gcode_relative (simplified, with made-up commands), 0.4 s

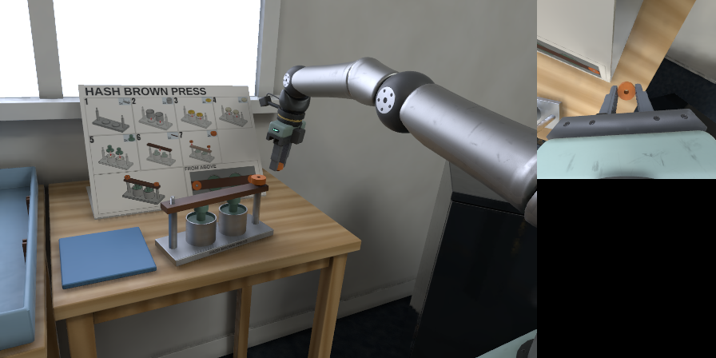R 807 -25 81, 15 9 -99, 49 -87 0, 30. Base. Camera -61 488 421, 81 -46 -36, -46 -88 8

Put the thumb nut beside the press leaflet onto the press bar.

G91 G1 X-29.2 Y47.8 Z55.8 A-0.1 B-0.2 C13.2 S0.7
